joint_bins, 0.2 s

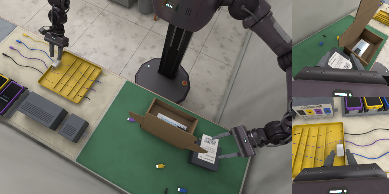R joints 10 99 -49 100 -12 0 -86, 479 -517 60, 63 3 -78, 5 -100 0, 38. L joints 24 70 -13 82 -70 19 -141, 552 400 178, 48 -57 -66, -77 -64 0, 65. Torso joints 748. Base. Camera 779 145 910, -35 -13 -93, -46 89 5

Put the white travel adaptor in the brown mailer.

128 115 133 118 122 126 120 87 128 128 128 128 128 128 128 151 128 128 128 128
